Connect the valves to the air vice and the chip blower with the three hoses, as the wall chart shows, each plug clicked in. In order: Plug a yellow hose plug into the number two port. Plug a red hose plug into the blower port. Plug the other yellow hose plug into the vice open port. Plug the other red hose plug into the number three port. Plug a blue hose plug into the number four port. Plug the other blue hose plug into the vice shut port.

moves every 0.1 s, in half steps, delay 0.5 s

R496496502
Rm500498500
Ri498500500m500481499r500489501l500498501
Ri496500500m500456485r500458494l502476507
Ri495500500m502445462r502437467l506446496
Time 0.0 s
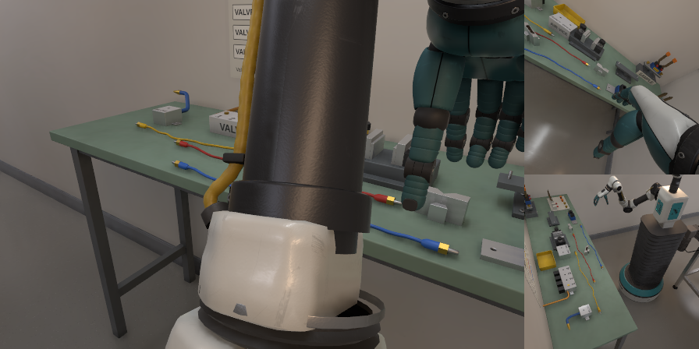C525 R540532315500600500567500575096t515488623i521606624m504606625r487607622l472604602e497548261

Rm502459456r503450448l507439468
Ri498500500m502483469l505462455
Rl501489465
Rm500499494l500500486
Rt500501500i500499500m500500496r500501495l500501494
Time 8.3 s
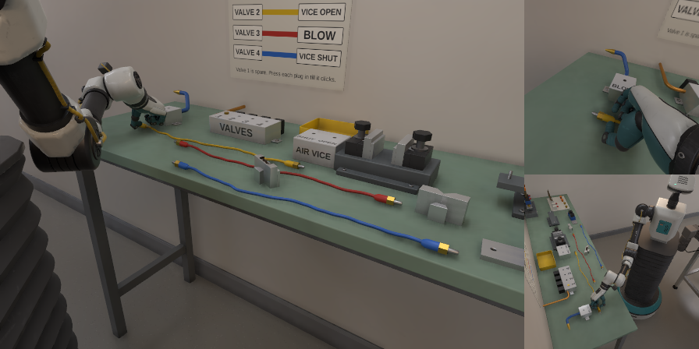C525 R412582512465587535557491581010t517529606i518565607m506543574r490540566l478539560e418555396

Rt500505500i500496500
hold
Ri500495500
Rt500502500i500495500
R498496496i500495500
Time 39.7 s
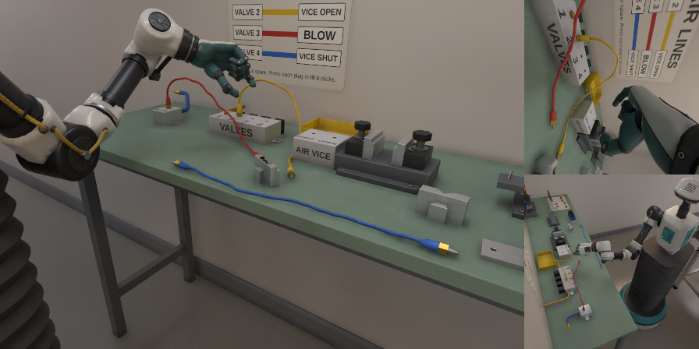C525 R493542456572563471545489588041t515509617i515586618m506543574r490540566l478539560e418555390

R555534462502550508500t500501500i501491498m500500499r500501499l500500499
R550530457503552510500t500499500i500498500m500500501r500501500l501500500
R545528455504552509500t500501499
R542526450504552507500t501503499i500499500m500500501
R538526445504550507500t501510497i502490496m500500497r500500498l500501498
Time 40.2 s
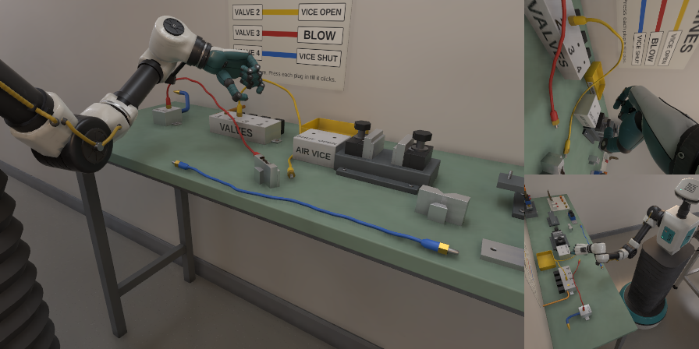C525 R501548454563566459562489578023t516520607i516573608m506543574r490540566l478539560e425552392

R533532441504550507500t500502499i500497499m500500499r500499500l500501500
R525540443503550510500t500499501i499504501m500500501r500500501l500500501
R513544455502540508500
R506538472503530505500
R501522488501516502500
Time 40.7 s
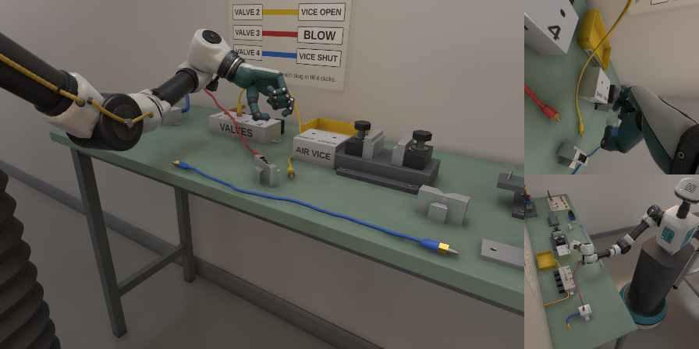C525 R513558442533571438591494541018t516523606i517569607m506543574r490541566l479539560e437544395

R498504496
hold
hold
hold
R500514491t500502500i500498500l500500499
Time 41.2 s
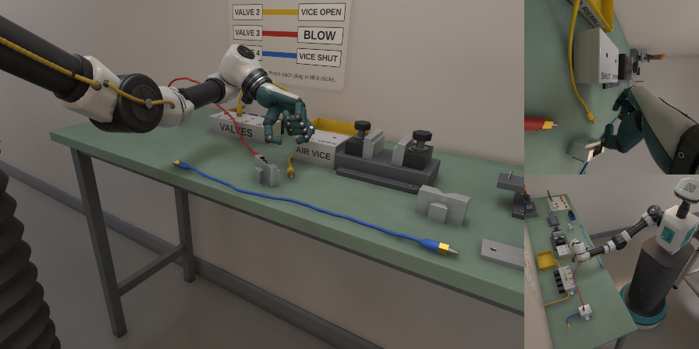C525 R518569430503574432600500504017t517525606i517569607m506543575r490540566l479539560e445536397

R501532484t501508498i501493498m500500497r500500498l500500498
R502542481t500503499i500497499m500500499r500500499l500500499
R501540484500500500500t501509497i501492497m500500498r500500498l500500498
R497536486t500497501i500502502m500500502r500500501l500500501
R497528490
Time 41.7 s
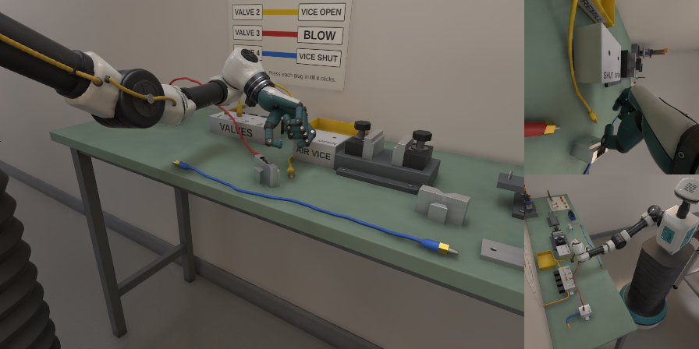C525 R518570430501574432600500501017t517525606i517569607m506543575r490540566l479539560e446535398

R498518492
R497510495
hold
hold
hold
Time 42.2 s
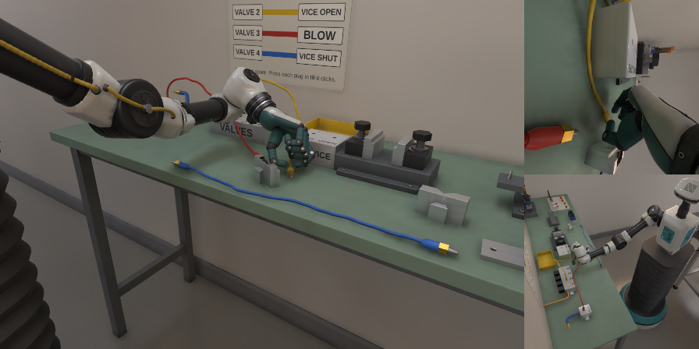C525 R519581426501573432600500501008t518531605i518564607m506543573r490540565l479539559e446539395

Rt500505500i500495500
hold
Ri500495500
Rt500502500i501495500
Ri501495500
Rt500502500i501495500
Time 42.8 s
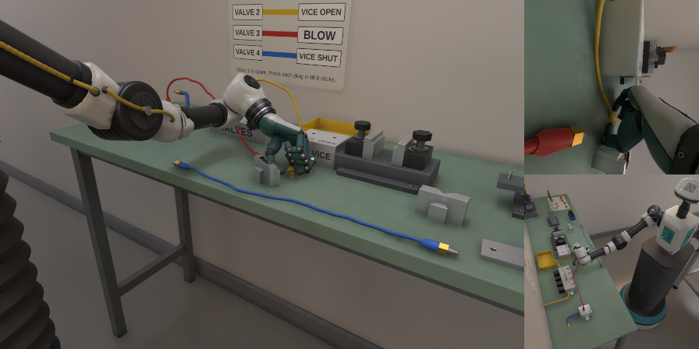C525 R519583425501573432600500501013t517527606i518567608m506543575r490540566l479539560e445540394

Rt500499500i500499499
Rt501504498i501495497m500500498r500500499l500500499
Rt501509495i502491494m500500497r500500497l501500497
Rm500500497
Rt500504498i500495498m500500497r500500497l501501497
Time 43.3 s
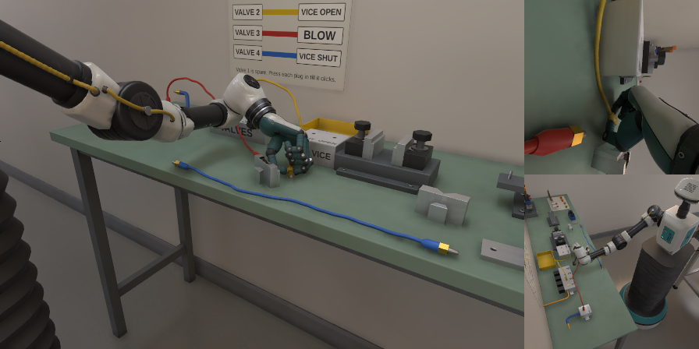C525 R519583425501573432600500501004t517532606i518559608m506543575r490540566l479539560e446540394

Rm500500497r500500497l501500498
Rm500500497l500500498
Ri501495497m500500497r500500497l500500498
hold
R499494498t500505497i501494496m500500497r500500497l500501498
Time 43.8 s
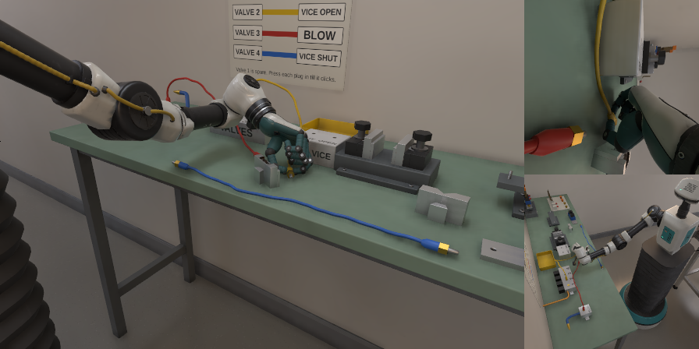C525 R519583425501573432600500501003t518533606i519558608m507543572r490540563l479539557e446540394

R497480499t501507496i502492495m500500497r499501498l500501498
R498462501502502499500i502491495m500500497r499501498
R497442504514506493500t501509495i502489495m500501498l500501499
R500430504530512485500r500501499l500501499
R504430504542518481500
R508438503546520479500t500511495i502489494m500501499r500501499
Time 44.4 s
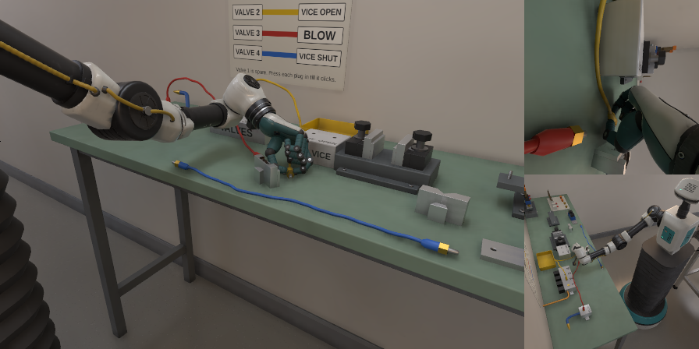C525 R519583425501573432600500501003t518533606i518558608m507544567r491540559l479540553e446540394

R510444506549522478500t501513493i503487492r500501499
R511450508549522478500t500509495i502490494l500500499
R513452507549522478500r500501499
R512454505549520478500
R512452505549520478500
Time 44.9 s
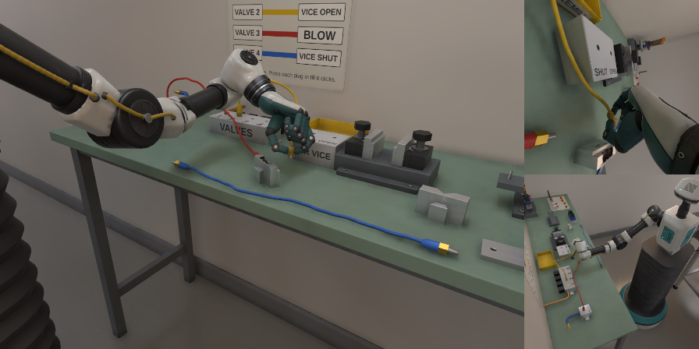C525 R519570427503585447599492493003t518533606i518558608m507544563r490542557l478542551e447542390

R510454506550522479500
R511456508550522479500
R513458507549522478500
R514462511549520478500
R516474514549520478500
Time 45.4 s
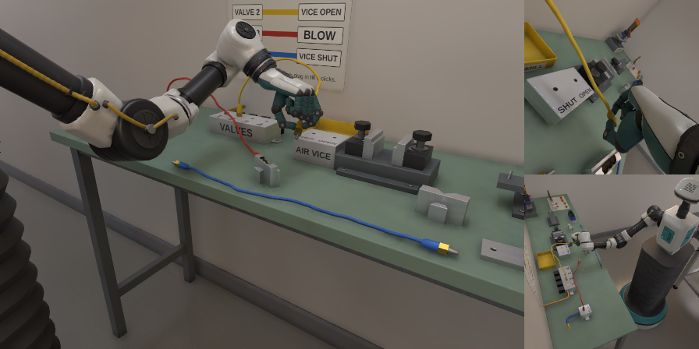C525 R523559431515598486593481468003t518533606i518558608m507545563r490543556l478542550e450546384

R521496519551520477500
R523520520549520478500
R522530518540518482500t500511494i502489494
R515524513529512486500t500509495
R505510506516506492500i502490494
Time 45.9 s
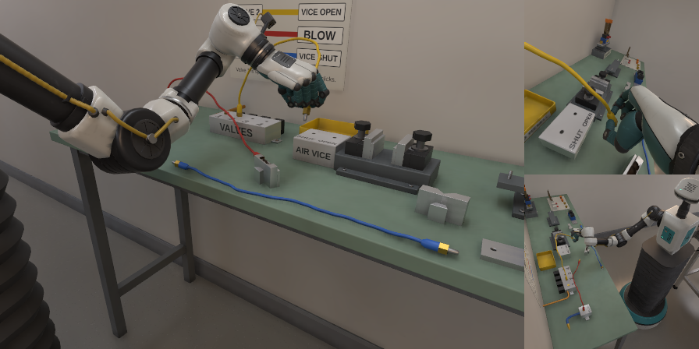C525 R528548435535590524581484443003t518533606i518558608m507545563r490543555l478542550e451548379

hold
R497496499
hold
R497496499
R508500507502502499500
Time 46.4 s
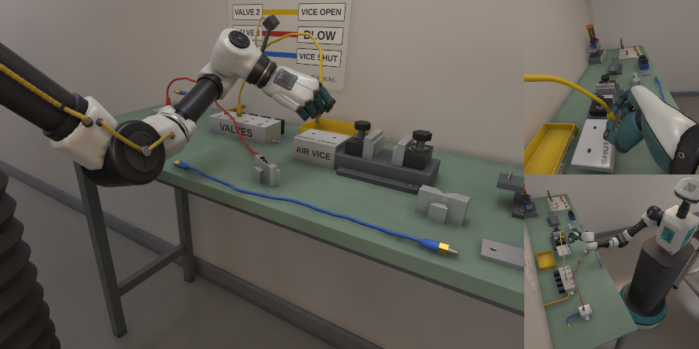C525 R535551440555569547568496427003t517533606i518558608m507545563r490543555l478542550e450552375

R525508523505502497500
R540518536509502496500
R544524539509504496500t501510494i502489493
R538528532509504496500t502513493i503487492
R524526521t502515492i503485491
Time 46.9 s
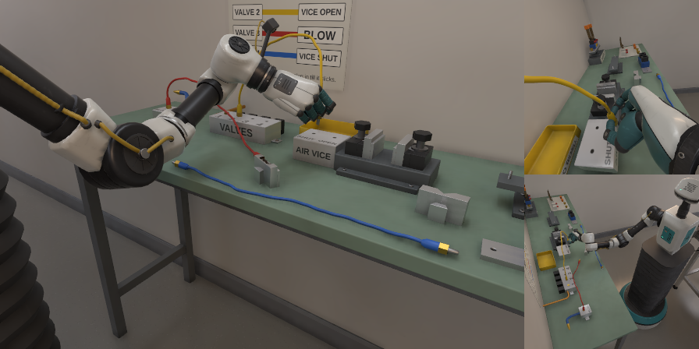C525 R535552441556567549568497426003t517533606i518558608m507545563r490543555l478542550e449552375

R513522512t502517490i504483489
R504514504t502519489i504481488
R500506500t502515492i503485491
R499500498t501510494i502489493m500500499r500501499l500501500
Rt501509495i502490494
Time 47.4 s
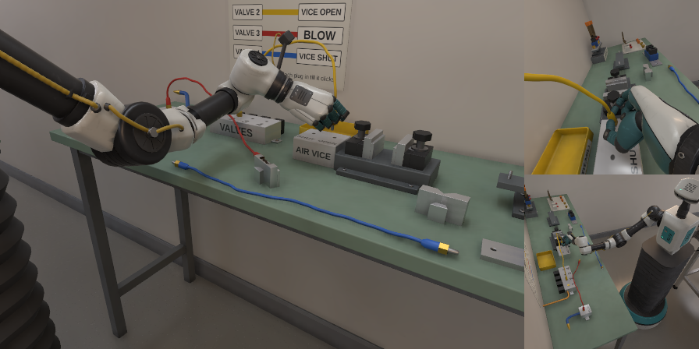C525 R546559450560562551565500424003t517533606i518558608m507545563r490543555l478542550e451546382

hold
Rr500500501l501499500
hold
hold
R496496497
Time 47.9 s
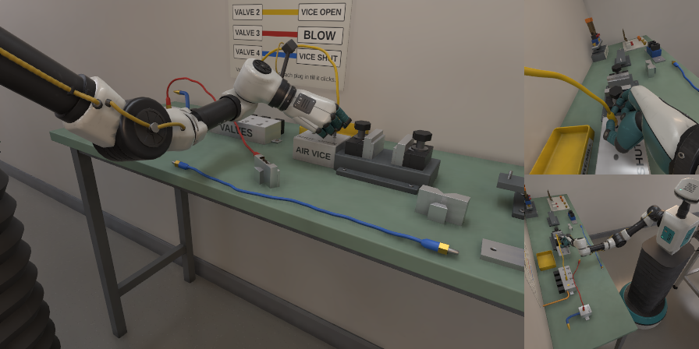C525 R547562451560561552565500424003t517533607i518558609m507545562r490544555l478543550e451545384

R496498497
R498500496
R498502496
R497502499
R497502499
R497502499
R496504497
hold
R497502499t501512494i503488493m500500501
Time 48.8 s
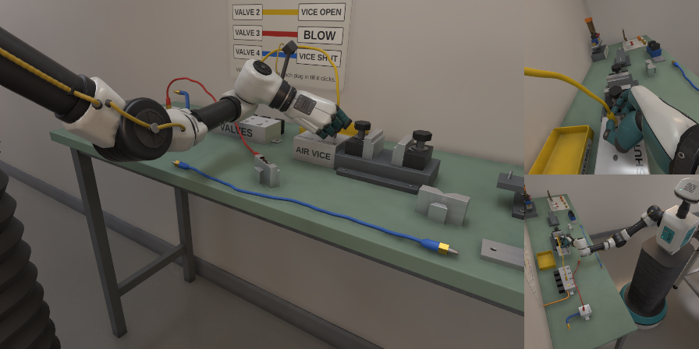C525 R547563450560561552565500424003t517533607i518558609m507545562r490543556l478542550e451545384

Rt501514492i503486491
Rt501516491i502484490
Rt501518489i500484489
Rt503520488i503481487
Rt503521487i505480486
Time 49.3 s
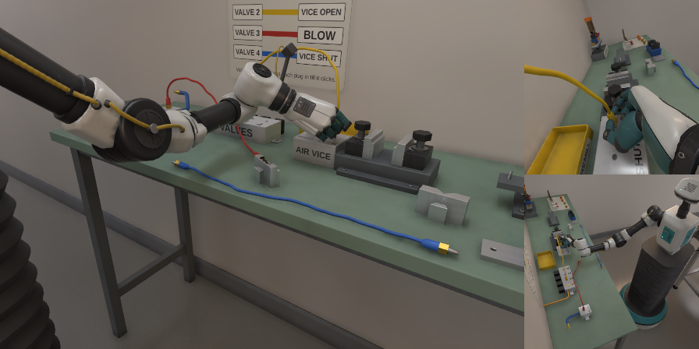C525 R547564450560561552565500424003t518533606i518558608m507545562r490543556l478542550e451545384

hold
hold
hold
R494502501488500508500t502522485i505479484
R492504502478500518500t502523485
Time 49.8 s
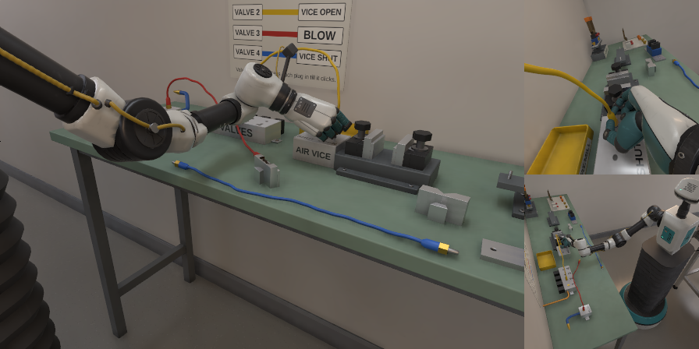C525 R548564450560561552565500424003t518534606i518557608m507545563r490543556l478542550e451545384

R492506502473500527500
R491510500476500528500
R490512498485500514500
R488512499495500498500
R488522499498500492500
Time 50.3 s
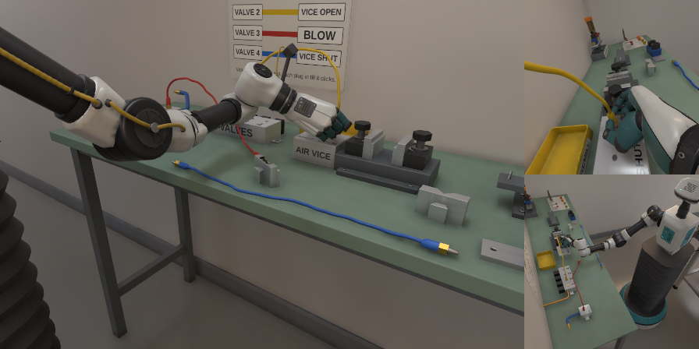C525 R547564450559563550565499424003t518534606i518557608m507545563r490543556l478542550e451544385

R488530499496500496500
R488538499
R489544501
R491546500
R489544501
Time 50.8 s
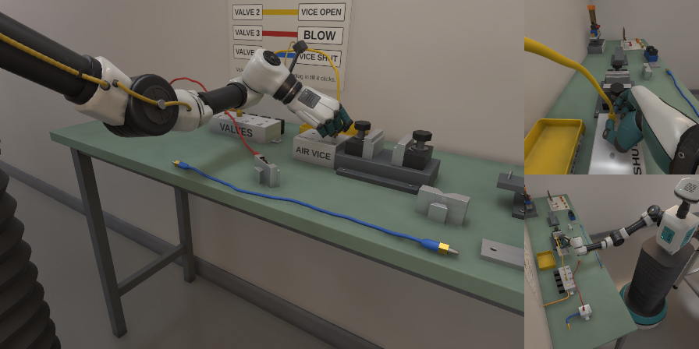C525 R547565451551577539566495425003t519534606i519557608m507545563r490543556l478542550e453537391

hold
hold
R490528498499500507500
R490512498
R490502498501500506500
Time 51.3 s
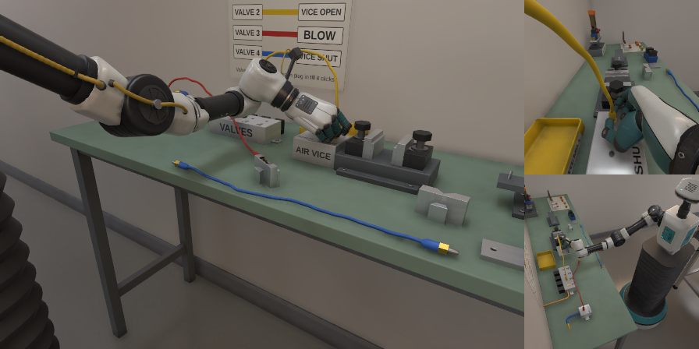C525 R547568451554575539565492425002t521535605i519558607m507545563r490543556l478542550e452537391

R490496498503500505500
R490494498
R490492498
hold
hold
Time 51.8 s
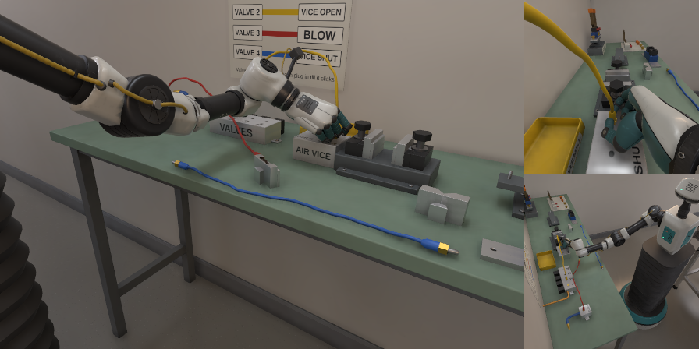C525 R547568451552576539566493425002t521535605i519558607m507545563r490543556l478542550e452537391

Ri505477483
Rt500517490i504481488
R493496499t500506497i501493497
Rt500499500i500501500
R491498500t500497500i500503500
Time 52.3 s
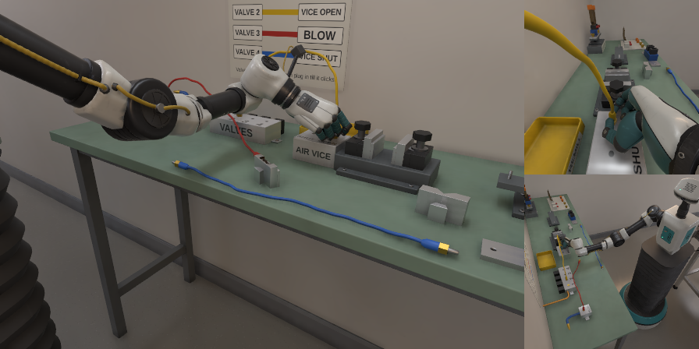C525 R547567451551577539566495425002t520535606i518559608m507545563r490543556l478542550e452538390

R492500502t501495501i500505499
R495500503t499493501i499507499m500499505r500498503l501498502
R496494500t498496500m500498507r500499503l500498505
R487482493i499503499m500498507r500498506l500499504
R479468484t498500500i500499500m500500506r500499503l500499506
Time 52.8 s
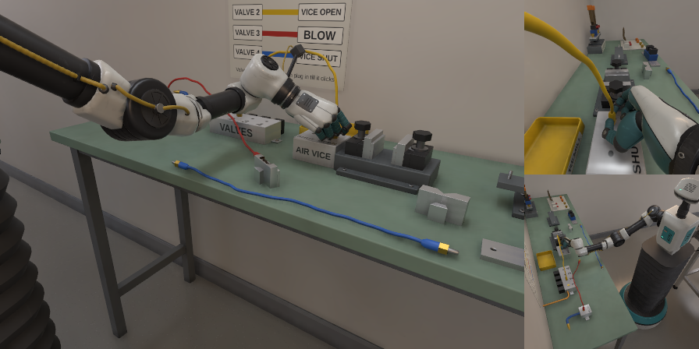C525 R546567450551576540566495425004t520534606i518560609m507545563r490543556l478542550e452538390

R465448475492494502500t499500500m500500505
R456436470484490504500t499500500r500500502l501500504
R465454479486492503500
R484480490494496501500
Rr500500502
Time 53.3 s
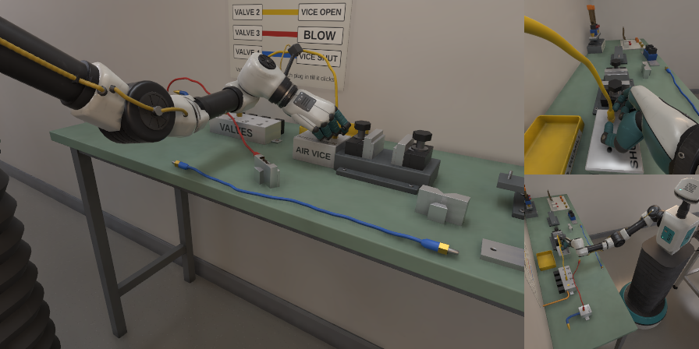C525 R544566450551577540566496425012t519528606i517567608m507543570r490541561l478540555e452539390

hold
hold
Rr500499501
hold
R497494499r500499501
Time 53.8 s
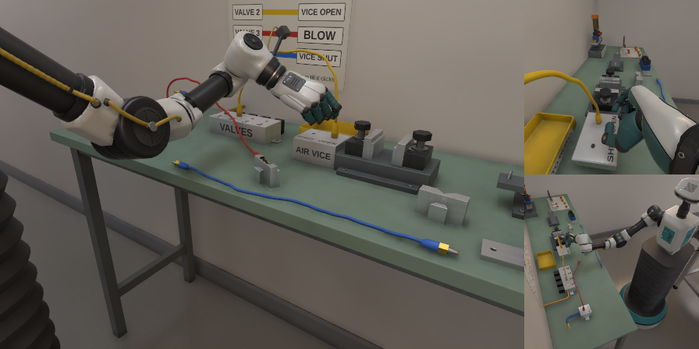C525 R538557446547580536570491429012t517528607i517566608m507543574r490541563l479539559e450544385

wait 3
R480478492481486503500t499490500i499512499
R462464490462472508500t497483509i498519510
R448472499451466509500t497483510i498517510
R446492513451466509500t498489508
R446504522451466509500
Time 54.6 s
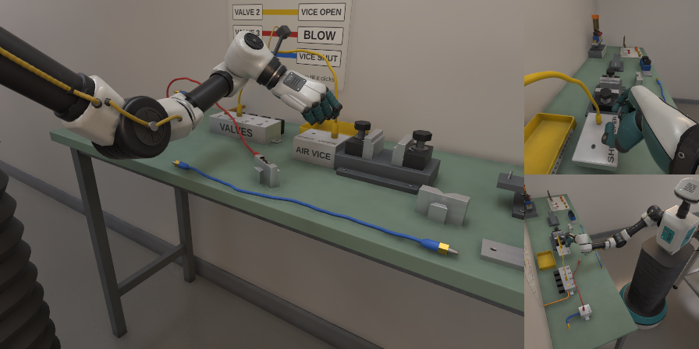C525 R538557446547580536570491429011t517528606i517566608m507543574r491540566l479539559e450544385

R452508524453466510500
R460508518462472508500
R470506511471480505500
R482500504484490504500
hold
